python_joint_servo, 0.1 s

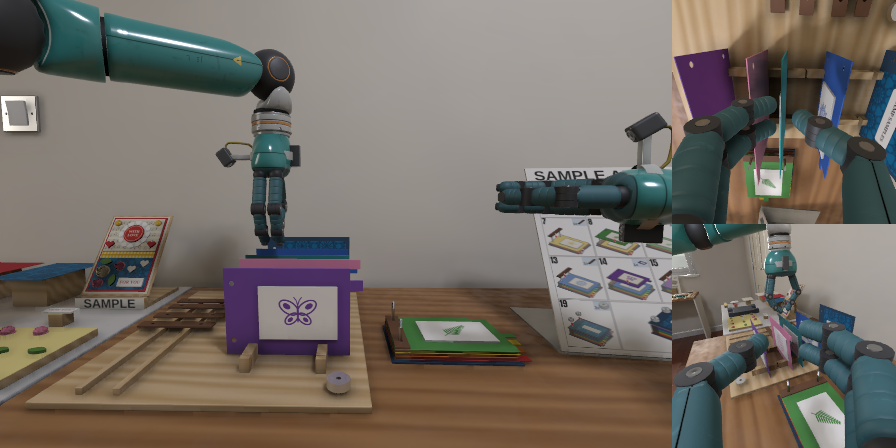R joints 85 12 -5 46 106 -84 13, 602 109 214, -21 98 0, 98 21 0, 26, tips 0 -22 146, 12 21 146, -12 21 147. L joints 101 89 -70 87 -80 91 55, 529 425 159, 1 -1 -100, 84 54 1, 13, tips 0 16 145, 12 -14 147, -12 -14 147. Torso joints 400. Base. Head 36 4. Camera 172 53 213, 81 58 -8, 58 -81 0
right.servo_j([1.482, 0.210, -0.088, 0.804, 1.856, -1.460, 0.229])
right.gripper.move(0.026)
right.move_thumb(0.000, -0.022, 0.146)
right.move_index(0.012, 0.021, 0.146)
right.move_middle(-0.012, 0.021, 0.147)
left.servo_j([1.760, 1.562, -1.226, 1.523, -1.388, 1.588, 0.959])
left.gripper.move(0.013)
left.move_thumb(0.000, 0.016, 0.145)
left.move_index(0.012, -0.014, 0.147)
left.move_middle(-0.012, -0.014, 0.147)
torso.move(0.400)
base.move(0.000, 0.000, 0.000)
head.move(0.620, 0.077)

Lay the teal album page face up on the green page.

right.servo_j([1.485, 0.186, -0.095, 0.810, 1.844, -1.435, 0.233])
left.servo_j([1.741, 1.564, -1.231, 1.533, -1.393, 1.564, 0.989])
left.move_index(0.012, -0.015, 0.147)
